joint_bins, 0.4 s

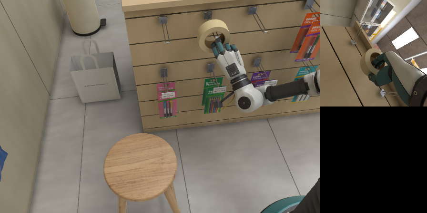R joints -2 37 60 -99 -80 113, 352 -633 665, 11 -99 0, 50 6 86, 16, tips 15 32 123, 24 63 125, 6 62 124, -10 43 56, -22 41 51. Torso joints 153. Camera 517 177 1324, 5 -63 -77, -100 -1 -5

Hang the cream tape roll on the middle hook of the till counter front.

132 128 120 126 129 134 3 128 128 128 128 128 128 128 128 128 128 128 128 128 128 128 128
